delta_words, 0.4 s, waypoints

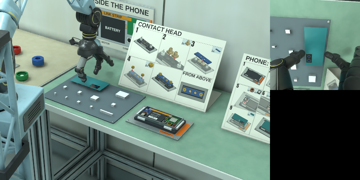R -169 929 1762, 0 100 0, 53 0 85, 62, tips 0 -44 169, 30 125 157, 0 42 171, -30 125 157. Camera 975, 2 49 87, 100 -3 0

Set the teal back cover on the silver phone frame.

R right 1 down 21 close 1t500500501i500500500m500501501r500500500
